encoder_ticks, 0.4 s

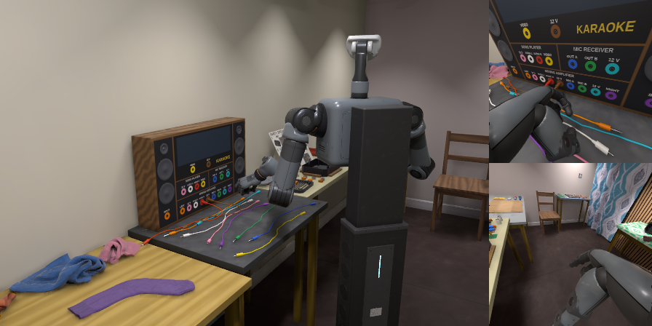R joints 9 34 -22 121 -3 -109 123, 528 -304 222, 44 12 -89, 3 -99 -12, 71, tips 17 -13 122, 29 105 124, 6 44 75, -13 40 67. L joints -6 17 -17 103 -29 -77 122, 522 338 77, 52 -5 -86, -4 -100 3, 10, tips 17 -28 107, 26 -65 109, 6 -44 76, -13 -40 67. Torso joints 772. Base. Camera -1308 739 702, 95 -21 -25, -21 -98 -1
2156,2430,1796,3430,2010,803,3451,71,17,-13,122,29,105,124,6,44,75,-13,40,67,1977,2242,1851,3216,1717,1167,3431,10,17,-28,107,26,-65,109,6,-44,76,-13,-40,67,772,0,0,2048

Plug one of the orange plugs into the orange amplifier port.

2156,2430,1795,3429,2009,804,3451,71,17,-13,122,29,105,123,6,43,75,-13,40,68,2019,2304,1852,3168,1883,1289,3275,10,17,-28,108,25,-65,109,6,-45,76,-13,-40,67,772,0,0,2048
